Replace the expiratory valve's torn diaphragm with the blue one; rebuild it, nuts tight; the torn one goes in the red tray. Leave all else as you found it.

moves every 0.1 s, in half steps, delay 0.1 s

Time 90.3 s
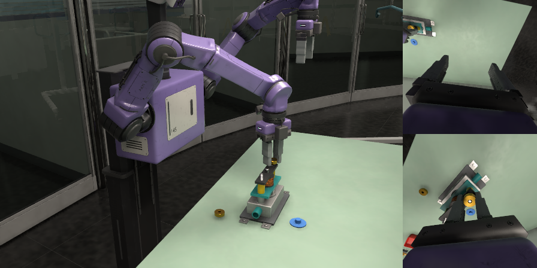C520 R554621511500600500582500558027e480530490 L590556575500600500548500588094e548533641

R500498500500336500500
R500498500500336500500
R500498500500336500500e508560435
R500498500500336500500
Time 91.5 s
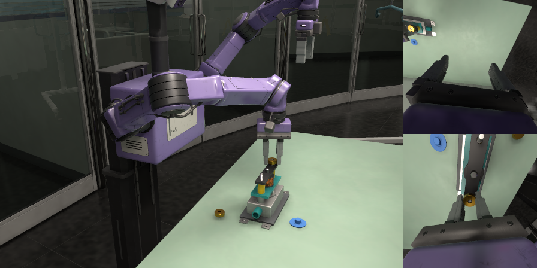C520 R554621510500600500400500491027e484558464 L590556575500600500548500588094e548533641

R499498501500336500500
R499498501500334500500e510562482
R499498501500334500500
R499498501500336500500e509562486
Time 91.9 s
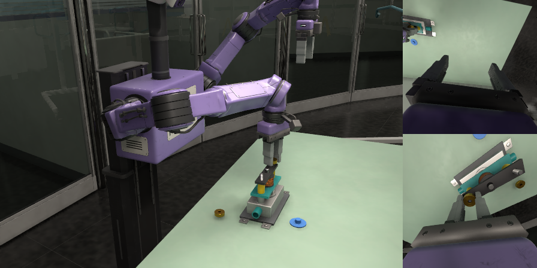C520 R554621510500600500432500427027e485564462 L590556575500600500548500588094e548533641

R499498501500336500500
R499498501500336500500e509560492
R499498501500336500500
R499498501500336500500e511566498
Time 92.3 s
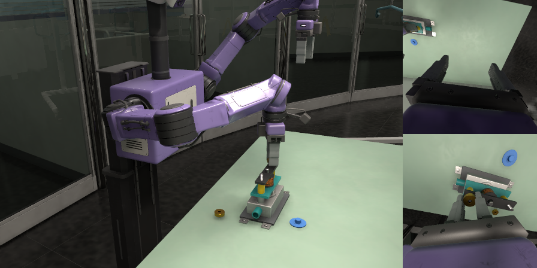C520 R554621510500600500509500400027e487573460 L590556575500600500548500588094e548533641

R499498501500344500500
R497498500500382500500
R497498500500428500500
hold
